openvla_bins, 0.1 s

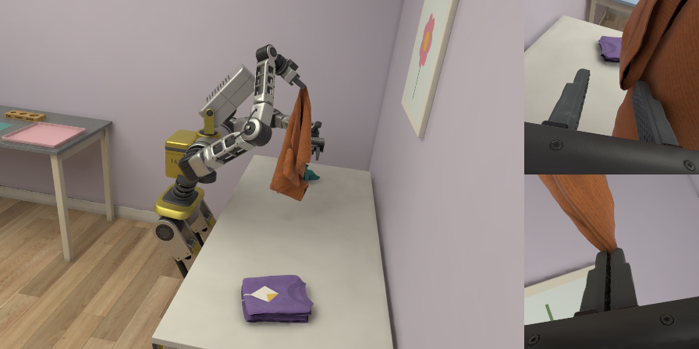R 154 -347 1632, 66 38 64, -37 -58 72, 2. L 206 -76 1773, -10 61 -78, -99 -11 5, 42. Base. Camera 1735, 8 -91 -41

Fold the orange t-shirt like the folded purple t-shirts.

128 128 128 128 128 128 0 128 128 128 128 128 128 98 128 128 128
